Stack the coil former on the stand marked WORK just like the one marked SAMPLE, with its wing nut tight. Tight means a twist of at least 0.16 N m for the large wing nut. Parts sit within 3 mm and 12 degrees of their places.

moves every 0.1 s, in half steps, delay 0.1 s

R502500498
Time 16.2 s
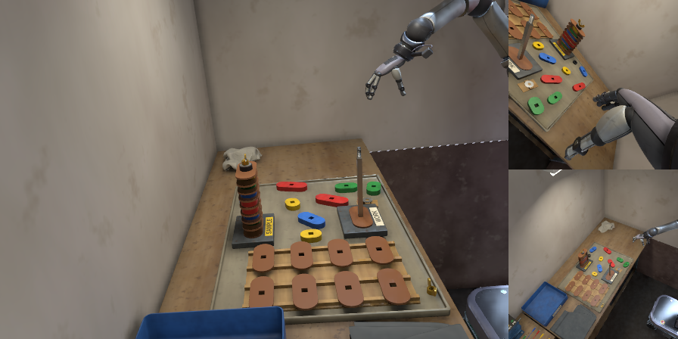C522 R598585576500600500400500504080t513490603i518589604m503590605r489590602e681529619

Rm500499500
Ri498500500m500484499r500491501
Ri496500500m500463488r500464495
Ri496500500m501453468r502447473
Ri497500500m502465463r502458456
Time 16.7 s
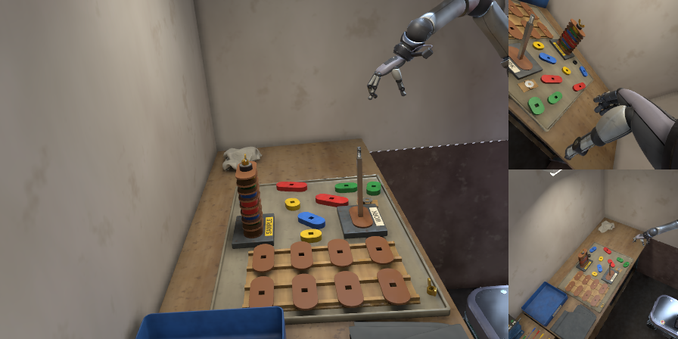C522 R598585576500600500400500504073t513490603i515589604m503561599r489564601e681529620

Rm501485474
hold
Rm500499495r500499494
Rm500500496r500500496
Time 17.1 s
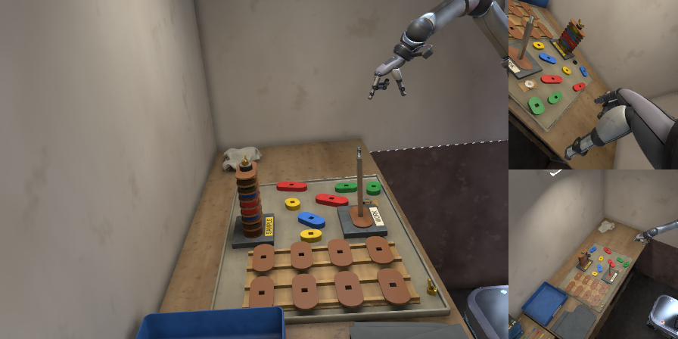C522 R598585576500600500400500504060t513489603i513589604m505537566r491534559e681529620

R500498502
R497502514500504498500
R491510535497510494500r500500499e500500504
R484520566493518491500e503502506
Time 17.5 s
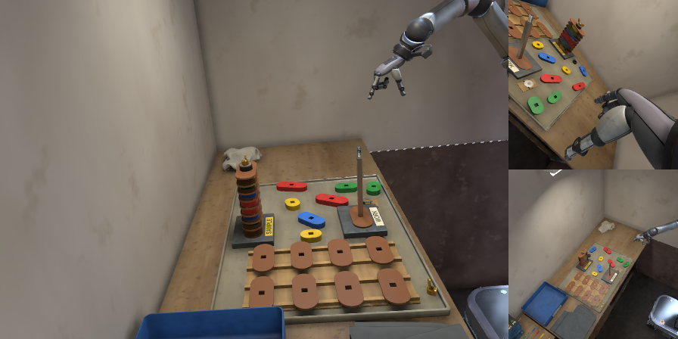C522 R597585577501600500400501504061t513489603i513589604m505537563r491534556e681529620

R478526596491524487500e503502510
R475530629487532487500e505502516
R476530659485540487500e506502520
R480528684481546490500e508502521
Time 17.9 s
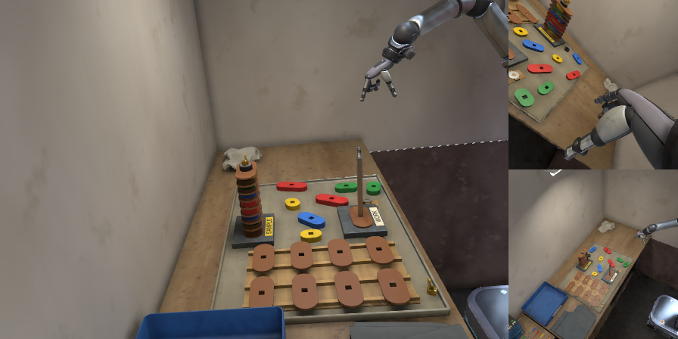C522 R594590592507600494402508518061t513489603i513589604m505537563r491533556e682529621

R486522706480552496500e510504523
R496514723480554502500e512504523
R507502736485556507500e514504525
R521492741489558513500e516502525
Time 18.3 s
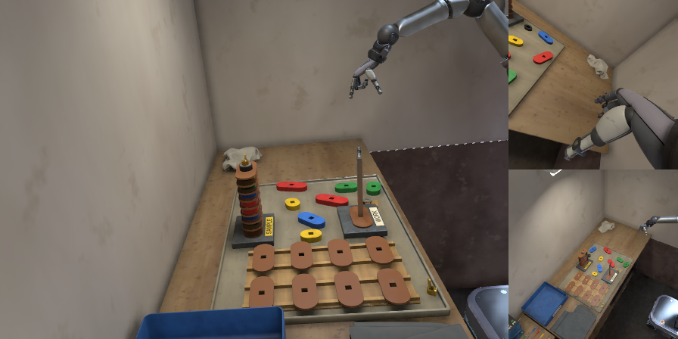C522 R592594624507598480411515542061t513489603i513589604m505537563r491533556e683530625

R535480738494556519500e516500523
R546472725498554520500e518500521
R554466706502548522500e516500519
R558464680504542520500e516500517
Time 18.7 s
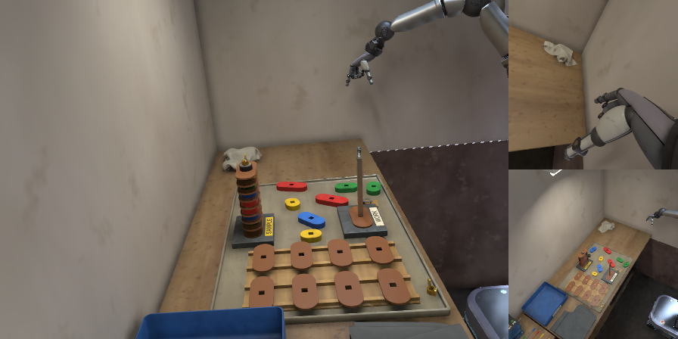C522 R596591661491597476426510566061t513489603i513589604m505537563r491533556e686530629

R555466648506536518500e513500513
R546470610507528513500e509500509
R540474591e509500509
R538476585501512508500
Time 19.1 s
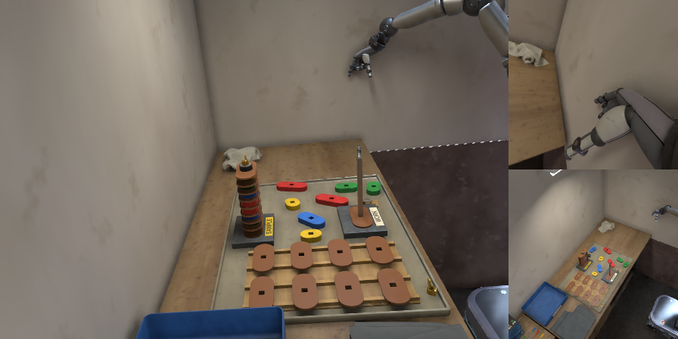C522 R600588676480597483438501578061t513489603i513589604m505537563r491533555e687530630

R515506529496500502500r501501501 B500500500
R512508525492498501500
hold
Rr500501501
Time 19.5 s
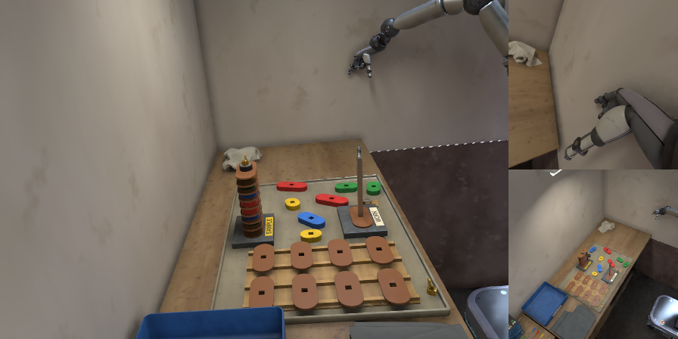C522 R600588677480597489438496579061t513489603i513589604m505537563r492534555e685529625

hold
R512502521
R514496503482502506500
R514488479480504506500
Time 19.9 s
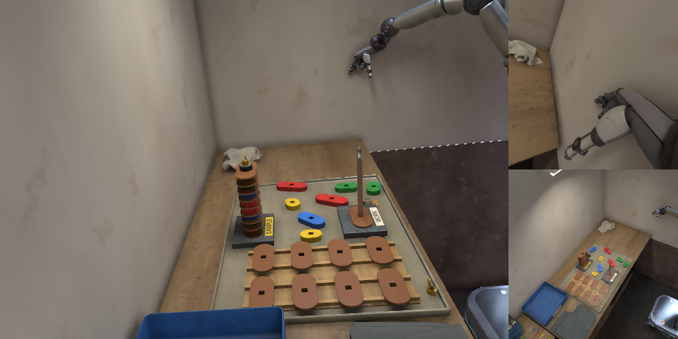C522 R600588677481597488438497579061t513489603i513589604m505537563r492534556e685529625

R514478449479506508500
R511470425479506508500
R502470411483504508500r500500499
R499474420488504505500
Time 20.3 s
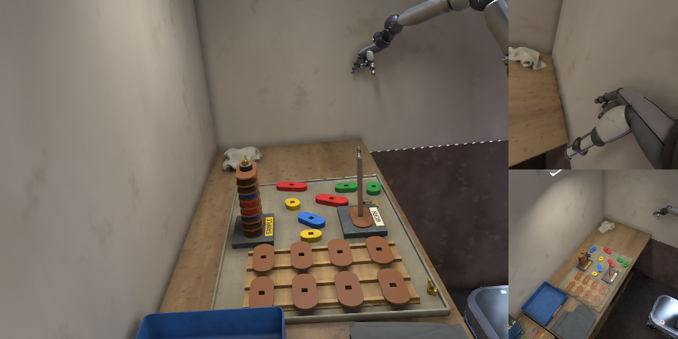C522 R603585671477595480441502581061t513489603i513589604m505537563r492534556e688526622

R499484448
hold
hold
hold
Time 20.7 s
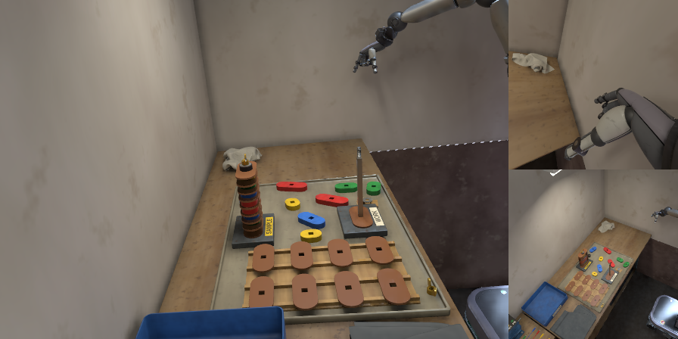C522 R602582663475594477442504581061t513489603i513589604m505537563r492534555e690523617

hold
hold
R502498496
R501496494
hold
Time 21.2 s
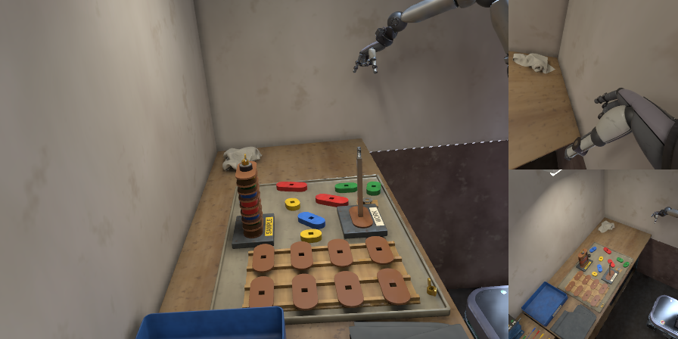C522 R602582662475594477442504581061t513489603i513589604m505537563r492534555e690523616

hold
hold
hold
R502498498
B503504503
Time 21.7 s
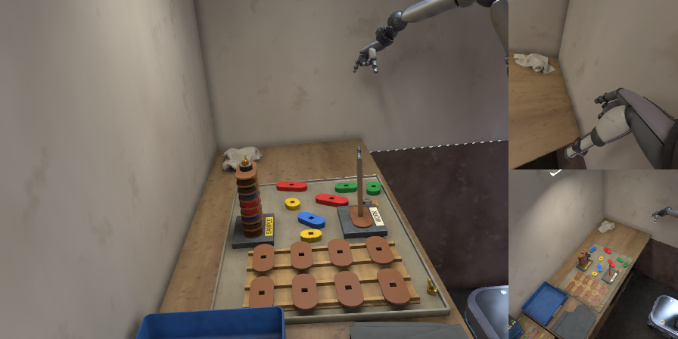C522 R602582662475594477442504581061t513489603i513589604m505537563r492534555e690523616

B508511510
B515520517
B521527524
B526535530
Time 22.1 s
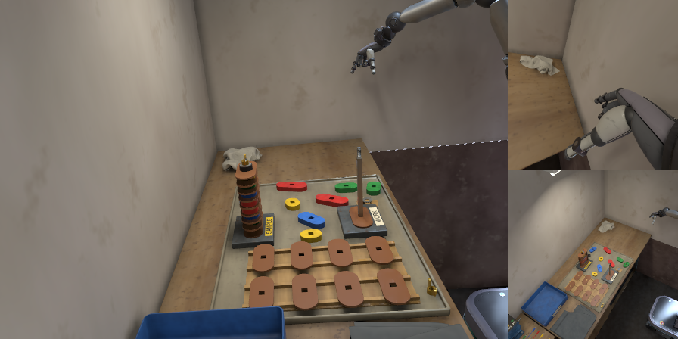C522 R597582655475594476440504580061t513489603i513589604m505537563r492534555e686523610

B530541536
B534547541
B537551545
B539555547
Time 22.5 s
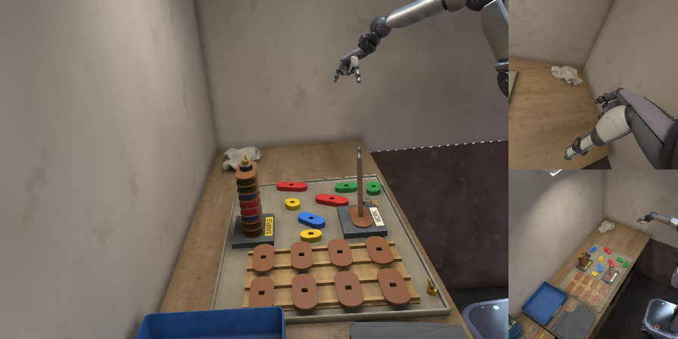C522 R575582624478594474432504573061t513489603i513589604m505537563r492534555e668523589

B540557549
B541558550
B540557550
B539555548
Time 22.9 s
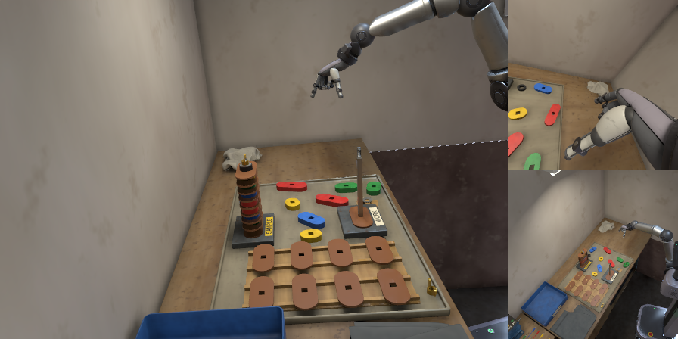C522 R550582577482594471422504563061t513489603i513589604m505537563r492534555e648523556

B537553545
B535549542
B531543538
B527536533
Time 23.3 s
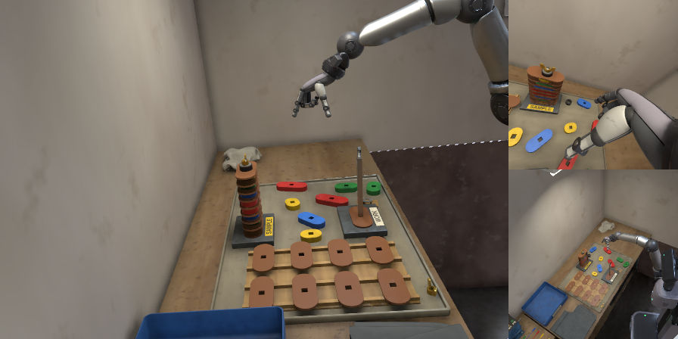C522 R534582529486594469415504552061t513489603i513589604m505537563r492534555e633523522

B522530526
B517523519
B511514513
B505506506
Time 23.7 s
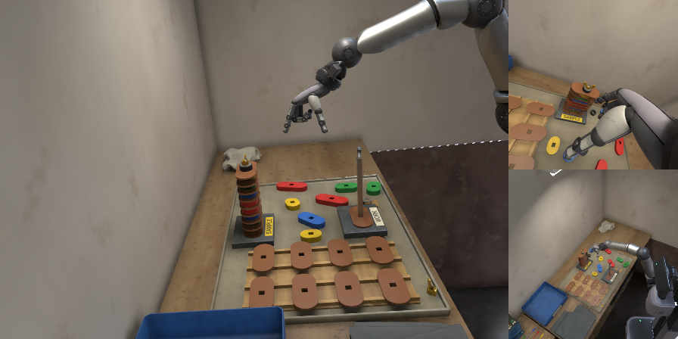C522 R527582500489594468411504545061t513489603i513589604m505537563r492534555e627523501

hold
hold
hold
hold
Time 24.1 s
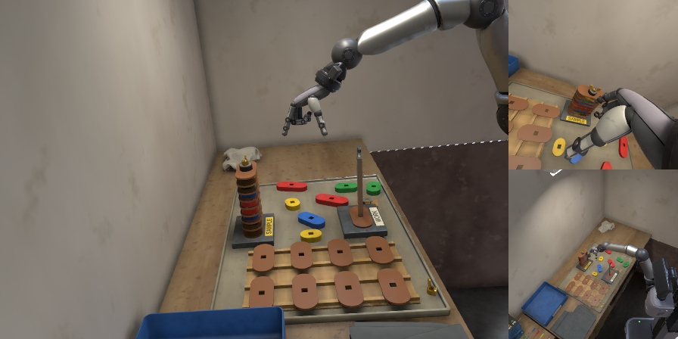C522 R526582497489594467410504544061t513489603i513589604m505537563r492534555e626523499

hold
hold
hold
B500500501
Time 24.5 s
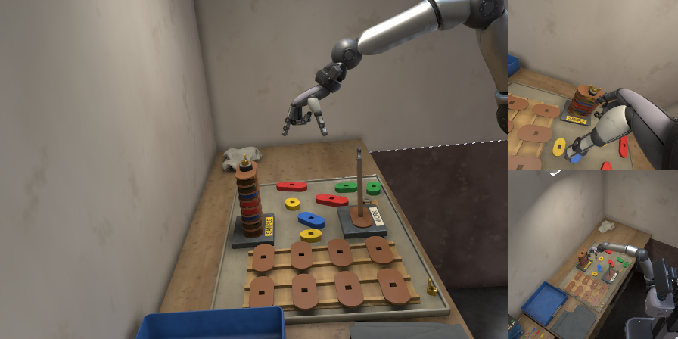C522 R526582497489594468410504544061t513489603i513589604m505537563r492534555e626523498

B495497509
B486492525
B476486543
B469481556
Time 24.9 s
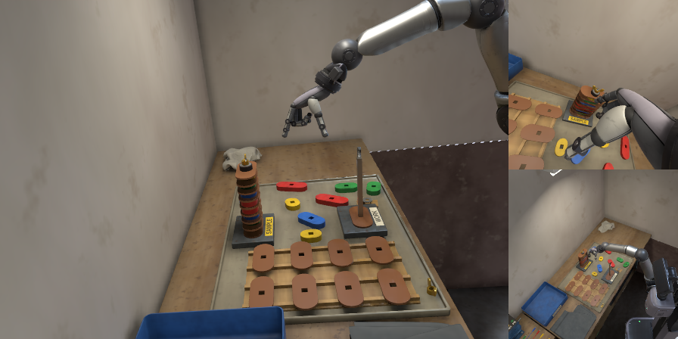C522 R526582493490594467409505541061t513489603i513589604m505537563r492534555e626523499

B466479562
B468480559
B474484549
B483489532
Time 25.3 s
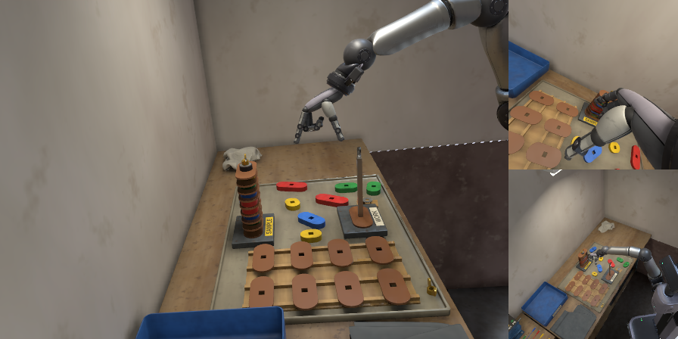C522 R533582480495594466403504525061t513489603i513589604m505537563r492534555e630523501

B493496514
hold
hold
hold
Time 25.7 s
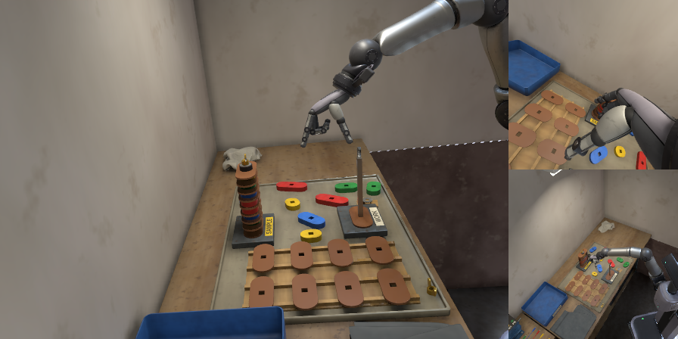C522 R536582475497594466402504519061t513489603i513589604m505537563r492534555e631523502

hold
hold
hold
hold
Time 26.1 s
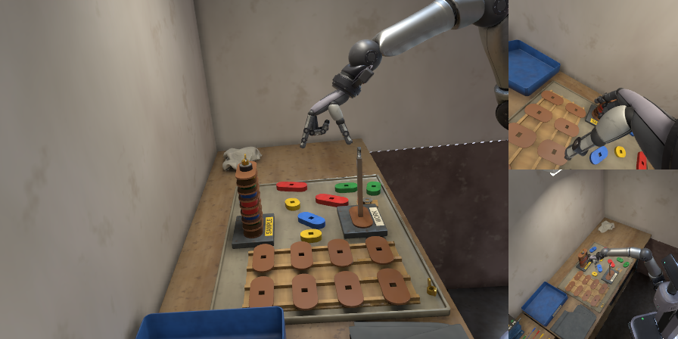C522 R535582475498594466402504519061t513489603i513589604m505537563r492534555e631523502

R499474510500498500500t500505501i500496501
R496450526500496500500t500512501i500489501
R487438561500492502500t500513501i500487501
R480444594502488502500t500512500i500488500
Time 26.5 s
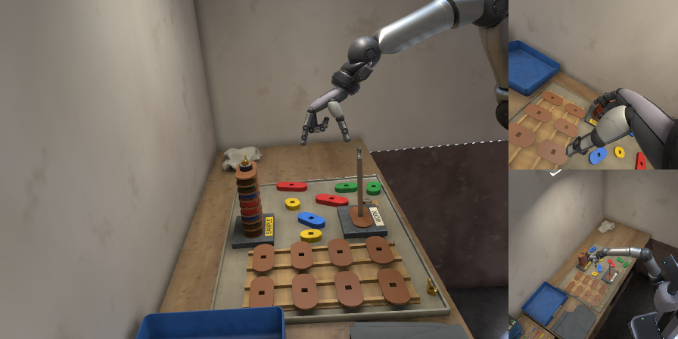C522 R535579476498594466402505519052t513495604i513583605m505537563r492534555e631523503

R473464621502486502500t500504500i500496500m500500499
R470486635502484502500t500502500i500497500
R470508639502484502500t500504500i500496500
R470526637502482502500t500509500i500492500m500500499r500500499e466538589
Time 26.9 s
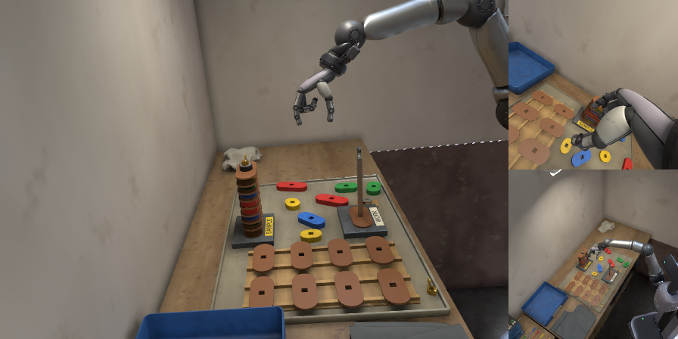C522 R531572492499594466401504512038t513504605i513573605m505537562r492534555e629524515

R471548629502482502500t500501500i500498500m500500501r500499500e463544576
R472568619502482502500t500499500i500502500e460550568
R475588607502482502500e460556566
R478602596502480502500e459562560
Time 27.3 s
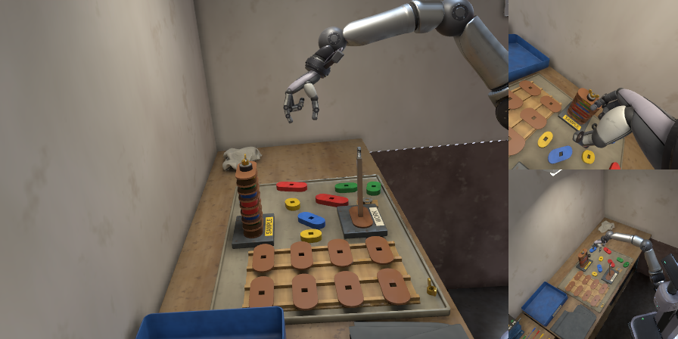C522 R526578513502594467400503502032t513508605i513569605m505537562r492534555e623530529

R481612586504480504500e458562546
R483620580504482504500e455566534
R484626570504482504500e452568524
R486628566502482502500e452578526
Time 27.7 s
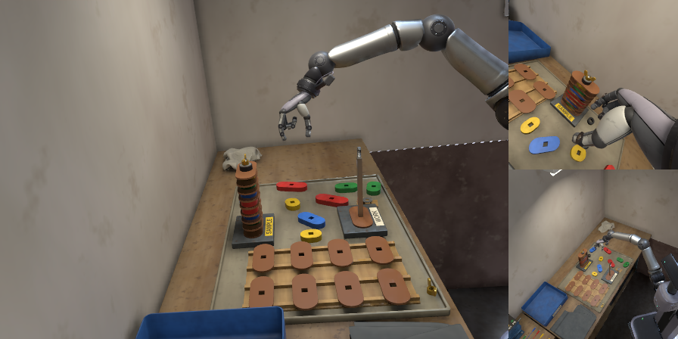C522 R523595528504595469400502491034t513507605i513571605m505537563r492533555e617540537

R487632559502482502500e455588532
R489634555502484502500
R490634551502486502500
R492630545502488502500
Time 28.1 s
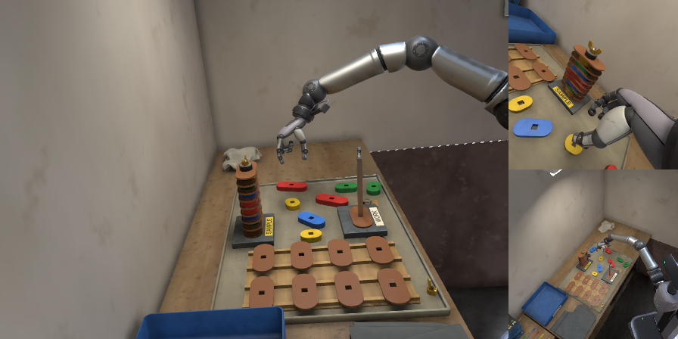C522 R520616538506595470402501482034t513507605i513571605m505537563r492533555e609553541

R493614539502490502500
R495592531
R498558520
hold
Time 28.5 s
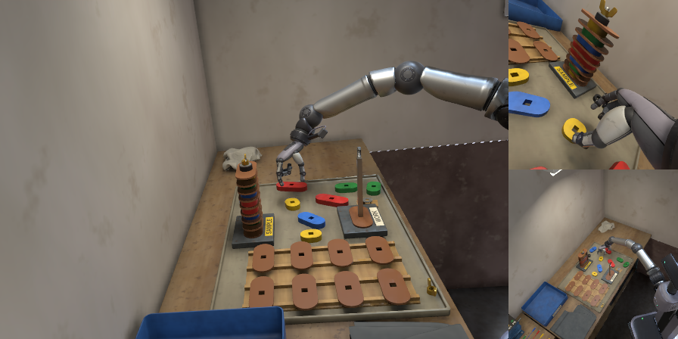C522 R519635545508596472403501475034t513507605i513571605m505537563r492533555e605569545

hold
R504500500
hold
hold
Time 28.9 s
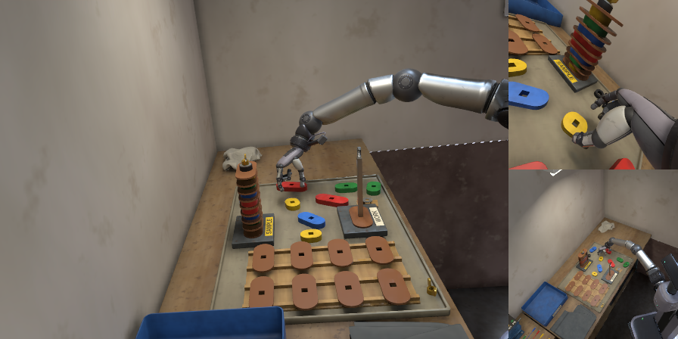C522 R518639546507596472403500475034t513507605i513571605m505537563r492533555e604572546

R498524498500502500500i500499500
R496548496500504500500t500505500i500495500m500500499
R496568496t500502500i500498500
R498568498t500504500i500496500
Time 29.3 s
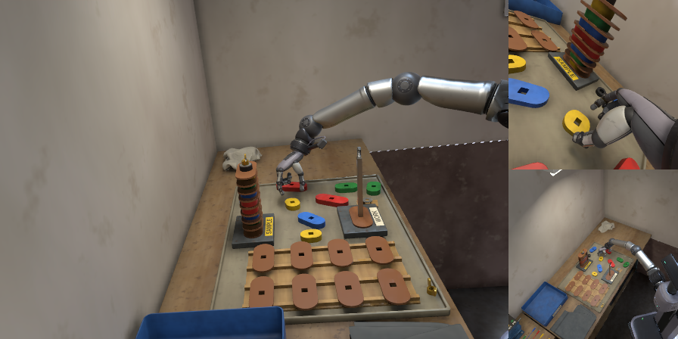C522 R518643546507596472403500476030t513509605i513568605m505537562r492533555e603575546

R502548500t500499500i500501500
R504526500
hold
hold
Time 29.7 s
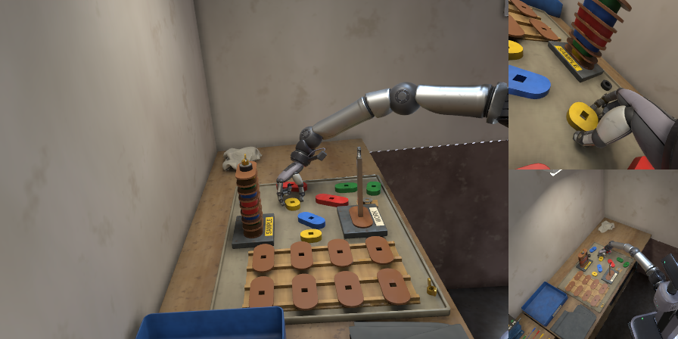C522 R518651546507596472403500477030t513510605i513568605m505537562r492533555e602581544

R502498498
hold
hold
hold
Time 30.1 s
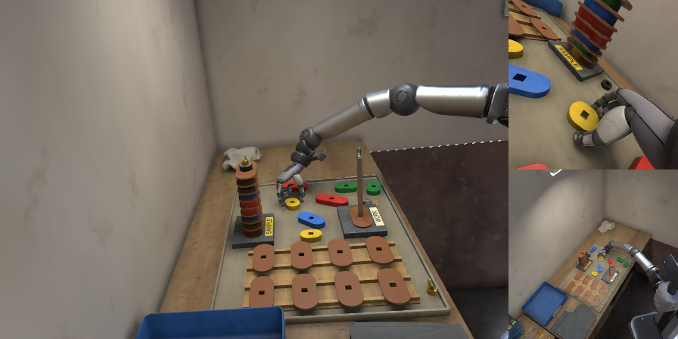C522 R517651546507596472403500477031t513509605i513569605m505537562r492533555e602582544

Rt500504500i500496500
Rt500505500i500495500
Rt500505500i500495500
Rt500505500i500495500
Rt500502500i500497500
Rt500507499i500493499m500500499r500501499
Rt500511498i501489498m501500497r500500497
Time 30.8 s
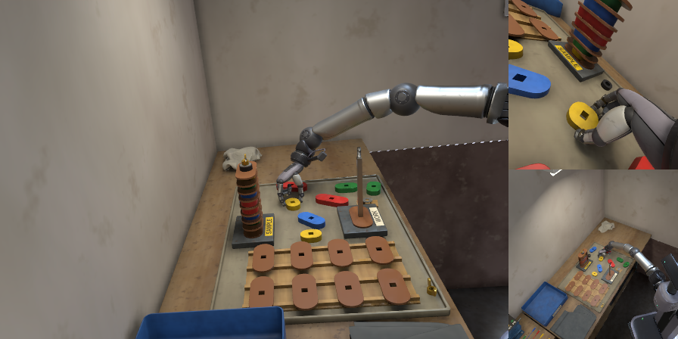C522 R517651546507596472403500477025t513513605i513565606m505537562r492533555e602582544

Ri501489498
R504492498t501512498i502487498m500500497r500500498
R504470498i501488498m500500497r500500498
R504442496500502500500r500500498
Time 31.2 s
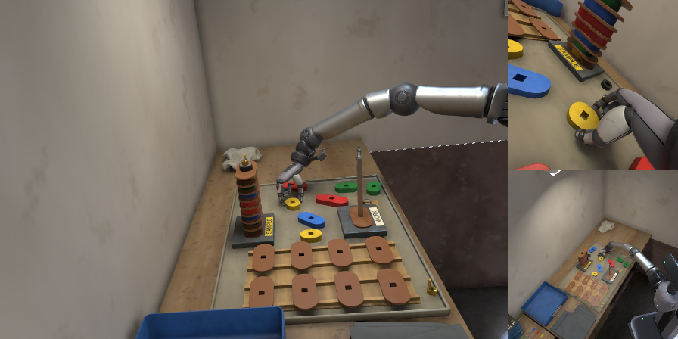C522 R517651546507596472403500477023t513514604i513564605m506537559r492534553e602581544

R501406494500504500500m500500497r500500498
R503380492500506500500
R503364488500510500500m500500498r500500498
R502358482500512500500
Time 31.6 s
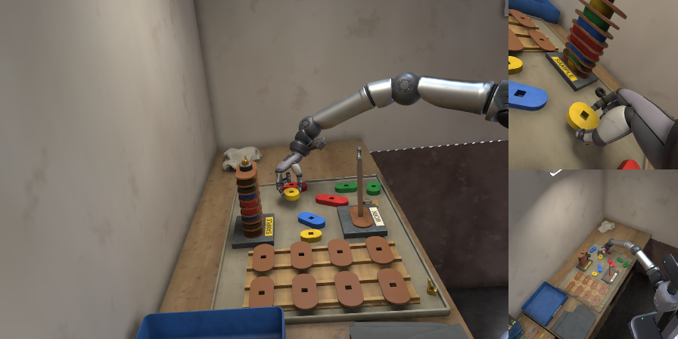C522 R517640545507596471402500478023t513514604i512564605m505537555r492534550e604573545

R501358470500514500500m500501498r500501498
R504364457500514500500
R519372444500514500500e536394455
R539380436500514500500e549382441
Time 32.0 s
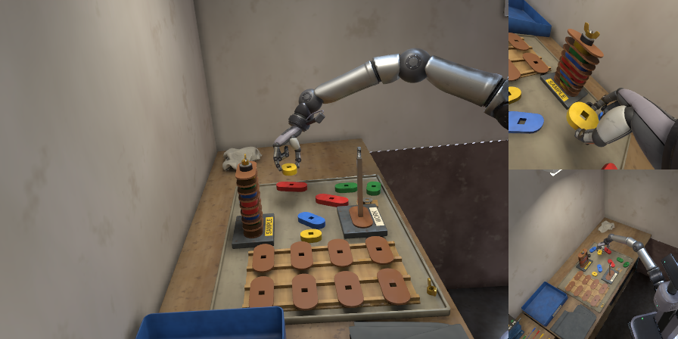C522 R517618541505596471401500485024t513514604i512564605m505538553r492535548e607557542

R565392436500514500500r500501499e564374428
R585402440500516500500e577376417
R602414447500516500500e590384410
R612426450500516500500e596398401
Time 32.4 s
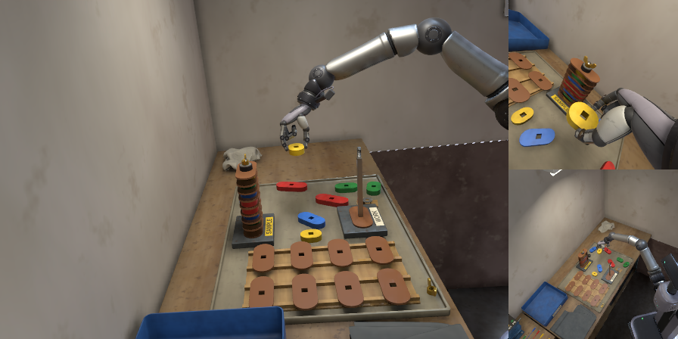C522 R525601531502596471400500492024t513514604i512564605m505538553r492535547e616538532

R620440447500514500500e599414393
R623456441500514500500e600430385
R623478433500512500500e594450379
R618500429500510500500e586468380
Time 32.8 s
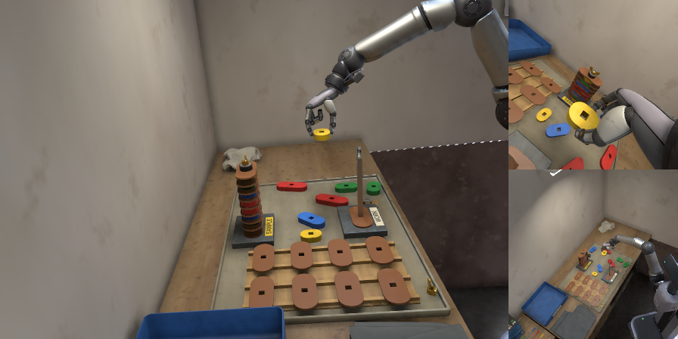C522 R542591523499596471400500501024t513514604i512564605m505538553r492536547e632522516

R599516435e567484396
R576524449500504498500e547494420
R547520468e526500450
Re512500475
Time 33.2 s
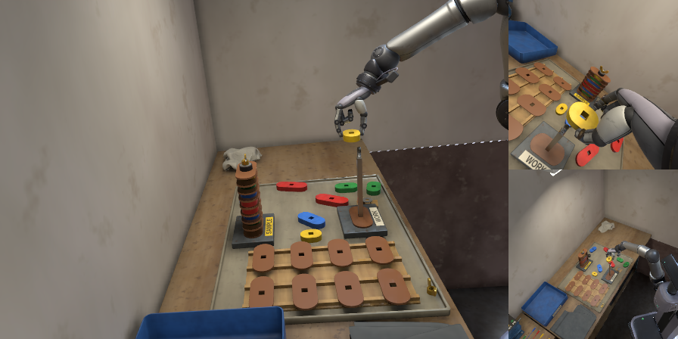C522 R559591513497596471400499506024t513514604i512564605m505538553r492536547e644518499

hold
hold
hold
hold
hold
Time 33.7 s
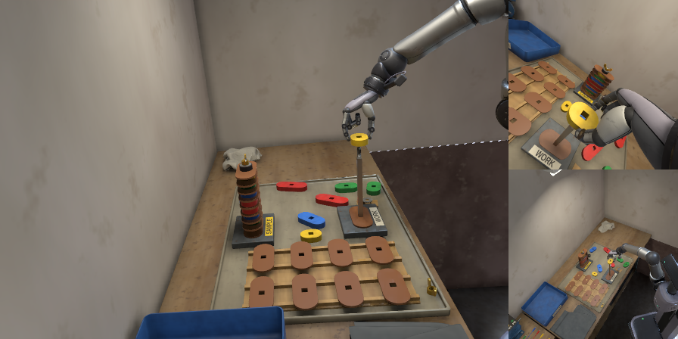C522 R562593511498596470400500506024t513514604i512564605m505538553r492536547e646518496

R500500498t500512498r500501500
hold
hold
R500498498
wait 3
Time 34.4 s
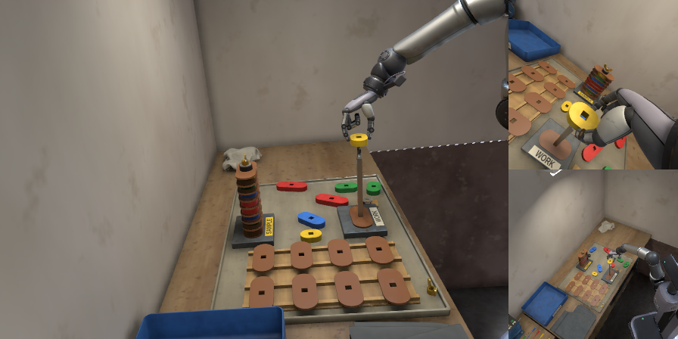C522 R561593511498596471400500506024t512514604i512564605m505538553r492537547e645518496

R502506498502500498500
R502516498502500496500e483508485
R502526496e476512478
R500534498500500496500e470514475
R502538498e468516477
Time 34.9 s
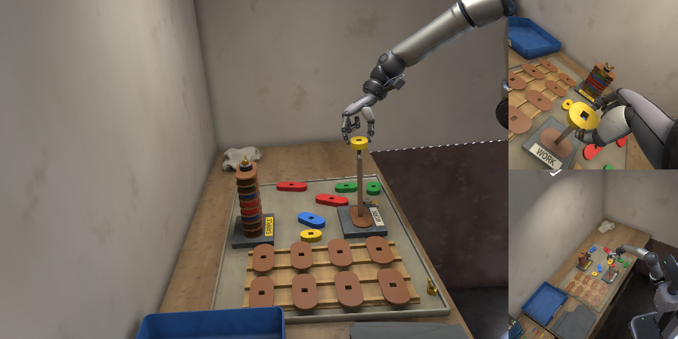C522 R561596511500596471400502506024t512514604i512564605m505538553r492537547e643519495

R502540498e468518477
R502542498e466518475
R502548498e462522473
R502568498e452526480
